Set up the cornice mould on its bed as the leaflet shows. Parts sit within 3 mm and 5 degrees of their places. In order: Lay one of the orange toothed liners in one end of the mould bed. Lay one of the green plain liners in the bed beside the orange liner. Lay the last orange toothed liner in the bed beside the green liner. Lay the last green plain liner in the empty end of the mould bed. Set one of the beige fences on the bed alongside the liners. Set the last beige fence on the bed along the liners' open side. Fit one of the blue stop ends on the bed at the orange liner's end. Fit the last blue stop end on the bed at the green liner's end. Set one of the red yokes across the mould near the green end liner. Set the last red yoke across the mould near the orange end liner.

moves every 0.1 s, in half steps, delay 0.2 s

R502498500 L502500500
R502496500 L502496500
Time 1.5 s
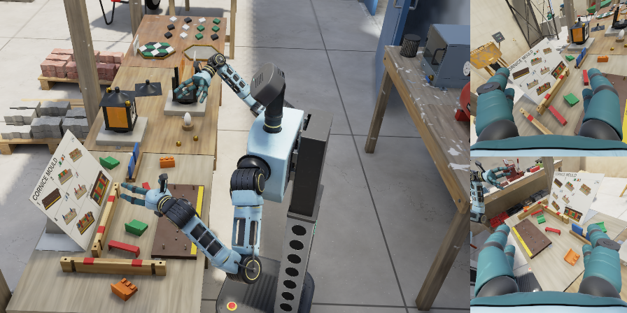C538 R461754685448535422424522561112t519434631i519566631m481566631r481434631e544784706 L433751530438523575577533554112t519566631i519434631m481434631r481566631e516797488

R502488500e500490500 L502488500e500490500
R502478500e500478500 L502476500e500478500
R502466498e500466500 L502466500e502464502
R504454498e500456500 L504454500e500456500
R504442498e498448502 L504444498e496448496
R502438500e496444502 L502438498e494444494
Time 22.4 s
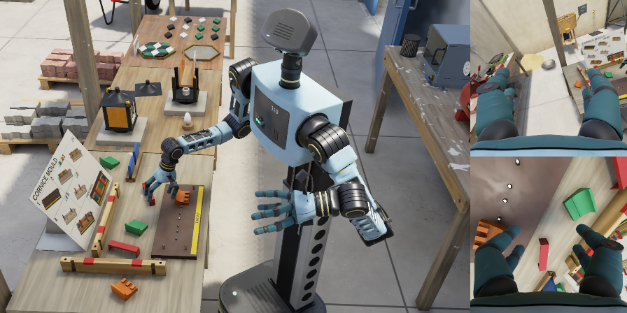C538 R434812586474596487420471448082t519451631i519549631m481549631r481451631e508759637 L520695450403524505513533593112t519566631i519434631m481434631r481566631e608741482

R448518452500456500500
R448516454500456498500
R448516456498456496500
R452514462498460496500
R461516468496466496500
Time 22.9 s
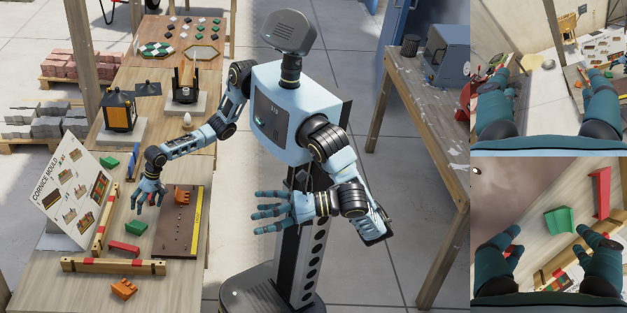C538 R422816574480596480442472423082t519451631i519549631m481549631r481451631e492756630 L520695450403524505513533593112t519566631i519434631m481434631r481566631e608741482

R471516479498474496500
R483518487498484496500
R492514494498492498500
R498510498
hold
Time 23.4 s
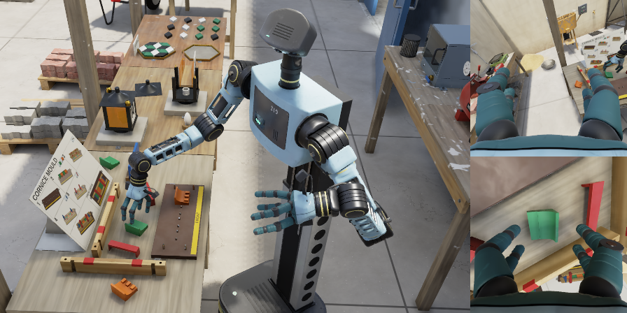C538 R414820568489596475458473413082t519451631i519549631m481549631r481451631e483753624 L520695450403524505513533593112t519566631i519434631m481434631r481566631e608741482

hold
hold
R502516504500500502500t500506500i500495500m500495500r500505500
R502532504
R502548506
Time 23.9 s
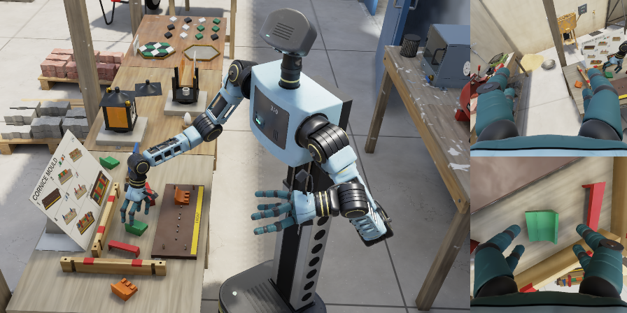C538 R414821568489596475459472413081t519452631i519549631m481548631r481451631e483753623 L520695450403524505513533593112t519566631i519434631m481434631r481566631e608741482

R500554504t500504500i500495500m500495500r500505500
R500548504t500500501i500499500m500499500r500502500
R502536502r500501500
R502522502t500499500
R502512502
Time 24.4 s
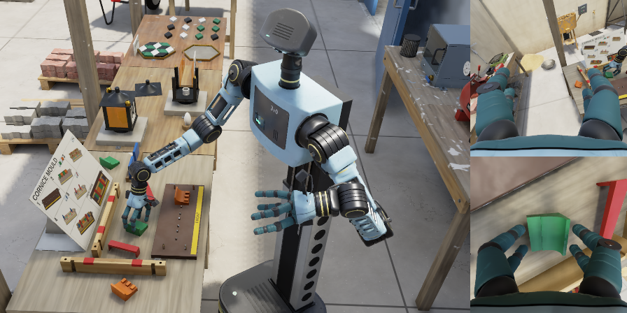C538 R414831569488596475459472413071t519456631i519543631m481543631r481457631e482752620 L520695450403524505513533593112t519566631i519434631m481434631r481566631e608741482

hold
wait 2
Rt500505500i500495500m500495500r500505500
R500500502500502500500
Rt500505500i500495500
Rt500505500i500495500m500495500r500505500
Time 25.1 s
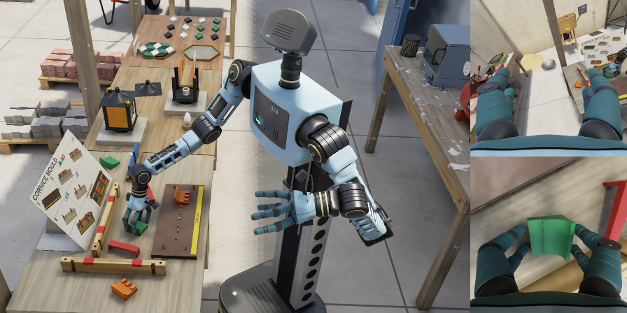C538 R414833569488596475459472413065t519460631i519541631m481541631r481459631e482752619 L520695450403524505513533593112t519566631i519434631m481434631r481566631e608741482

Rt500505500i500495500m500495500r500505500
Rt500505500i500495500m500495500r500505500
Rt500501500i500498500m500499500r500501500
Rt500507499i500489499m500489499r500510499
Rt500513498i500480497m500480497r500519497
Rt500517497i500475495m500475495r500525495
R500490502
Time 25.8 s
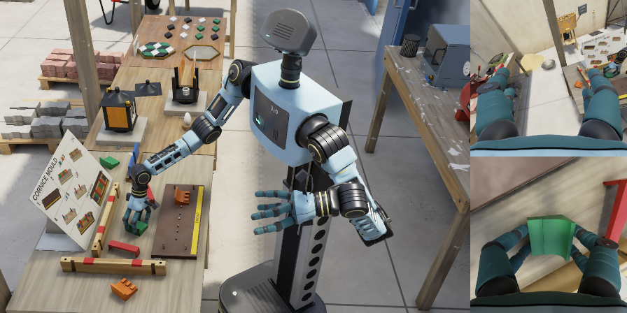C538 R414833569488596475459472413057t519464631i519537631m481537631r481464631e482752619 L520695450403524505513533593112t519566631i519434631m481434631r481566631e608741482

R502474502
R504456502500502502500
R512446503500508502500
R522444507500520504500
R537452512500532504500
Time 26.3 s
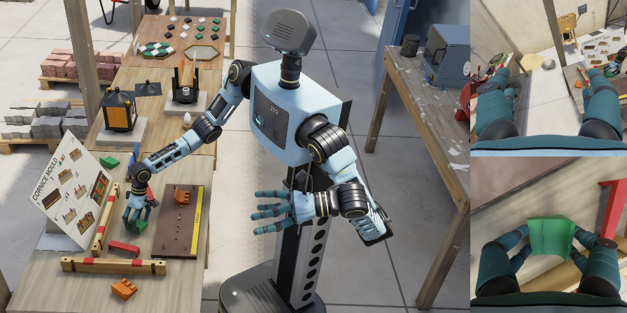C538 R415828569487596476458472413055t519465631i519536631m481536631r481465631e484753622 L520695450403524505513533593112t519566631i519434631m481434631r481566631e608741482

R545462516500540504500
R551470520500544502500
R555474522498546502500
R557476523498546500500
R557480523496546498500
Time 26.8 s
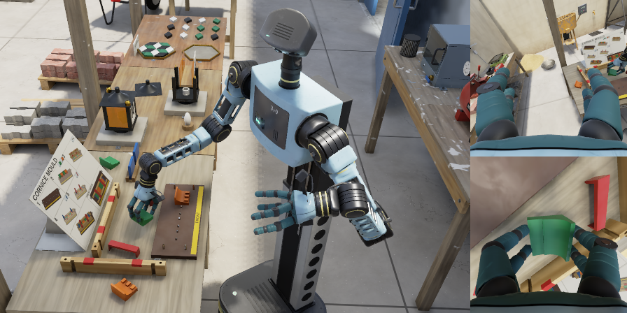C538 R423819571479596480438471427055t519465631i519536631m481536631r481465631e496758629 L520695450403524505513533593112t519566631i519434631m481434631r481566631e608741482

R557482525496546496500
R557482527496546496500
R559482529496546496500
R559482529498546496500
R561484529498546496500e572500493
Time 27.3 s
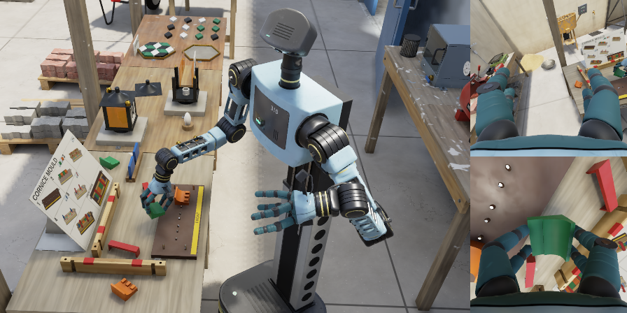C538 R435815577474596486416471454055t519465631i519536631m481536631r481465631e511760632 L520695450403524505513533593112t519566631i519434631m481434631r481566631e608741482

R561486531500544494500
R562490535502544494500
R558496537504542494500
R554504536504538494500
R543510530504532496500
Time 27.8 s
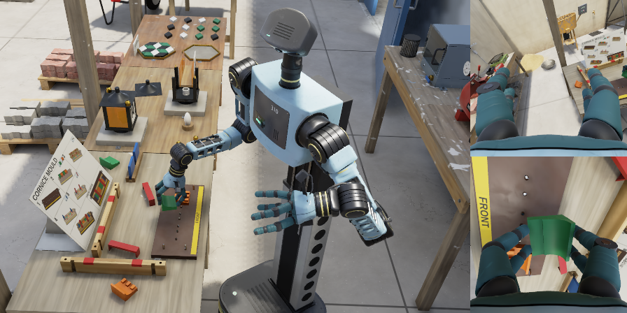C538 R448812584474596494405474485055t519465631i519536631m481536631r481465631e526759631 L520695450403523505513533593112t519566631i519434631m481434631r481566631e608741482

R533516523504522498500
R521518515502514498500
R510514508
R504508504
hold
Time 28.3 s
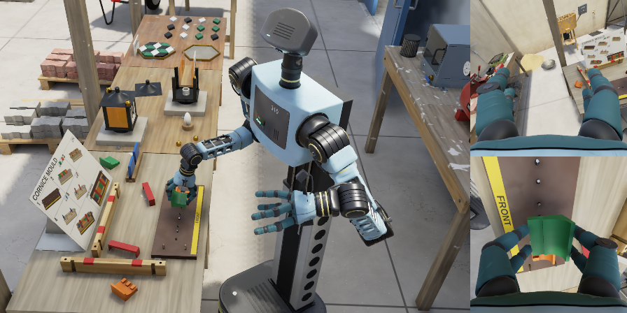C538 R456814589476597501403476503055t519465631i519536631m481536631r481465631e533758631 L521695450403523505513533593112t519566631i519434631m481434631r481566631e608741482

hold
R500500502
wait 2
R500512502500500502500
R500524502500498504500
R500538504
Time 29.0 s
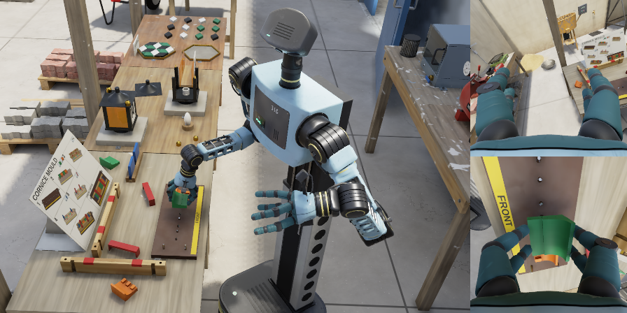C538 R456815589477597501403477503055t519465631i519536631m481536631r481465631e533758631 L520695450403524505513533593112t519566631i519434631m481434631r481566631e608741482

R500542504
R500542506
R500536504
R500530504
R500524502
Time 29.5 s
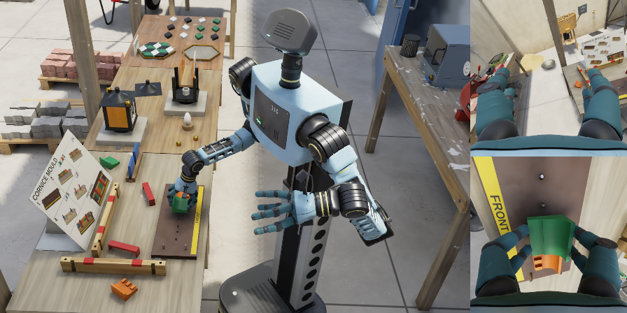C538 R456824589475597501403475503055t519465631i519536631m481536631r481465631e532758631 L520695450403524505513533593112t519566631i519434631m481434631r481566631e608741482

R502518502
R500514502
hold
R500504502
hold
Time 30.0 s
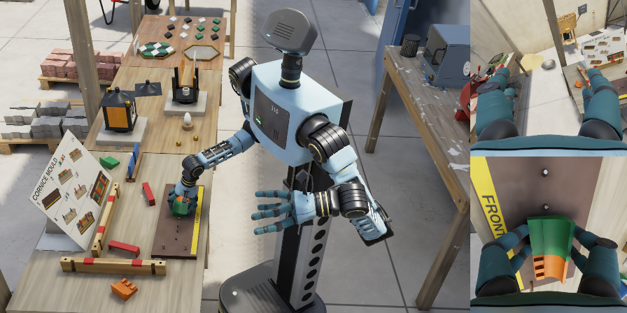C538 R456828589475597501403475503054t519465631i519536631m481536631r481465631e532758630 L521695450403523505513533593112t519566631i519434631m481434631r481566631e608740482

hold
Rt500508499i500488498m500488498r500512498
R500506502t500501500i500499500m500499500r500501500
R500504504t500498500i500502500m500502500r500498500
R500500504t500496500i500504500m500504500r500496500
R500488504t500489500i500510500m500510500r500489500
R500470502t500486500i500513500m500513500r500486500
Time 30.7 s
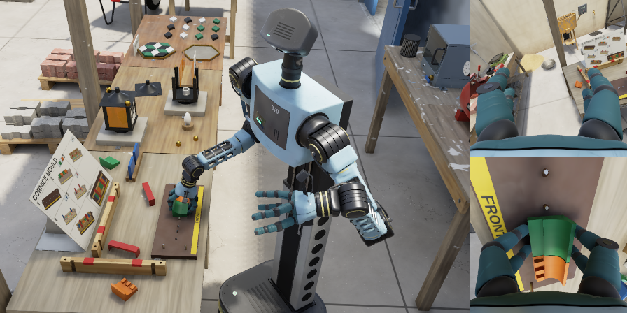C538 R456829590475597501403475503060t519463631i519538631m481538631r481463631e532758630 L521695450403523505513533593112t519566631i519434631m481434631r481566631e608741482

R500452502t500490500i500509500m500509500r500490500
R500440500t500496500
R494430490498494500500i500501500
R485428479498486498500
R474442463496476496500
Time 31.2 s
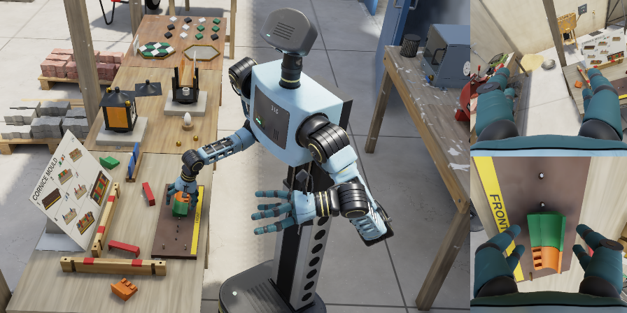C538 R456818589475597500403475502082t519451631i519549631m481549631r481451631e533758631 L521695450403523505513533593112t519566631i519434631m481434631r481566631e608741482

R468462455496470494500
R470482455498470494500
R476492465498476496500
R487496479498486496500
hold
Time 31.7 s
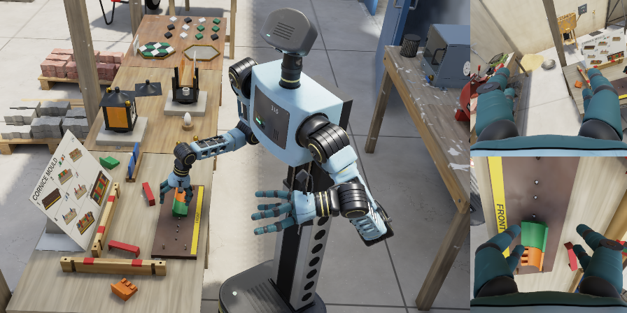C538 R450810580479598494404478484082t519451631i519549631m481549631r481451631e524760628 L520695450403524505513533593112t519566631i519434631m481434631r481566631e608741482

hold
hold
hold
B501500501
B505498508
B514495521
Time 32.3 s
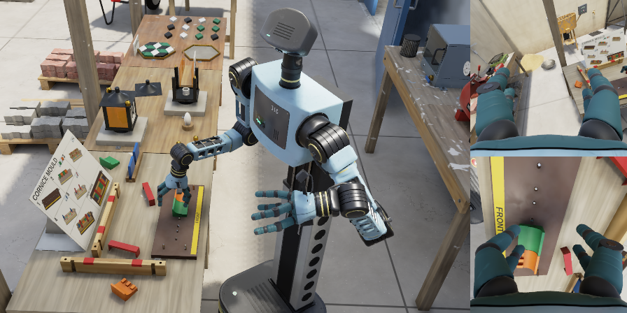C538 R450810579480598493404479481082t519451631i519549631m481549631r481451631e522760628 L521695450403524505513533593112t519566631i519434631m481434631r481566631e608741482

B525491536
B535488550
B543486561
B548484569
B551483573
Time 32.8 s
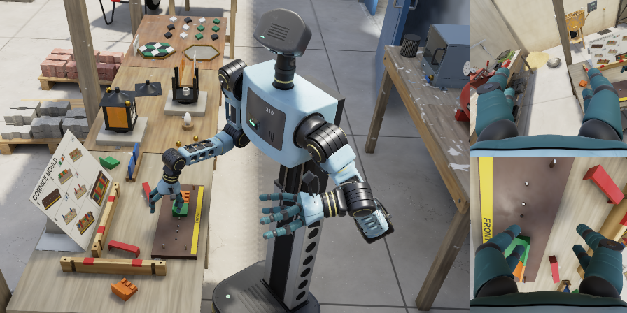C538 R439810563481598490407479470082t519451631i519549631m481549631r481451631e500760619 L525695444403523493501533594112t519566631i519434631m481434631r481566631e606740487

B551484574
B549485571
B545486564
B538487555
B529490543
